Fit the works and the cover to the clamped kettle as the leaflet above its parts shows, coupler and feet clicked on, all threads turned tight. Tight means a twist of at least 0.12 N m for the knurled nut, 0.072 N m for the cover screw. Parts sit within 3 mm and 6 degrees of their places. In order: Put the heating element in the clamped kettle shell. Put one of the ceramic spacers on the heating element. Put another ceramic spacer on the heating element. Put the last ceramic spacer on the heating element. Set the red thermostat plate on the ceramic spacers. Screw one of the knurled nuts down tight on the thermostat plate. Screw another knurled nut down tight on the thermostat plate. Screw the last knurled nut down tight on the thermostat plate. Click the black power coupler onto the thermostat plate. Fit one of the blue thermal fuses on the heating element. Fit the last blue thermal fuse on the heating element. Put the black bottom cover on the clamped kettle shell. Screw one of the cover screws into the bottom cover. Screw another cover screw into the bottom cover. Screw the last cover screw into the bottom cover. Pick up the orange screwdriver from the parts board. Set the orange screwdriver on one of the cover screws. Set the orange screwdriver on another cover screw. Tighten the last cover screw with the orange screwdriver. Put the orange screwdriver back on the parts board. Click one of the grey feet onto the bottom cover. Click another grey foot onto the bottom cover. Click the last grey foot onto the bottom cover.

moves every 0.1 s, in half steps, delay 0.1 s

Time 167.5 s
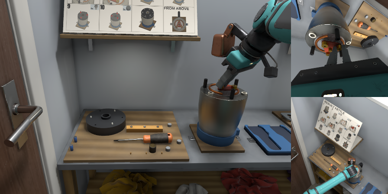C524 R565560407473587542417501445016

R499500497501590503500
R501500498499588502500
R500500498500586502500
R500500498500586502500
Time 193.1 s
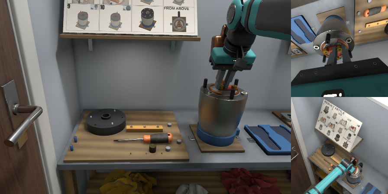C524 R566561406501594534400500503016

R500498498500608500500
R499498498500610500500
R499498498500614500500
R499498498500618500500
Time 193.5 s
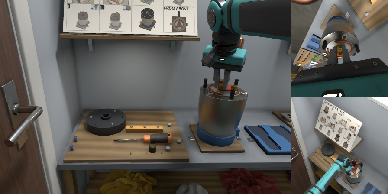C524 R566561406521594527421500561016

R499498499501626499500
R498498499501628498500
R498498499501606498500
R499498498500572500510
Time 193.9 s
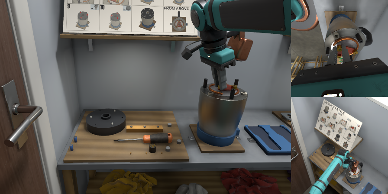C524 R566561406533594507480500598016

R498498498500538500507
hold
hold
R500498498500492500500
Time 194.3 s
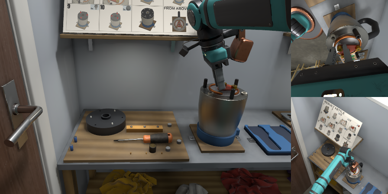C524 R565561406534594498504500600023

R500498498500456500500
R500498498500412500500
R500498498500382500500
R500496498502370500500
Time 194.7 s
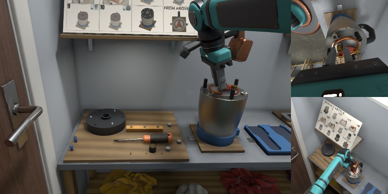C524 R565561406533594507476501597023

R501496498502372501500
R501496498502378501500
R498498499503384500500
R500498500503388500500
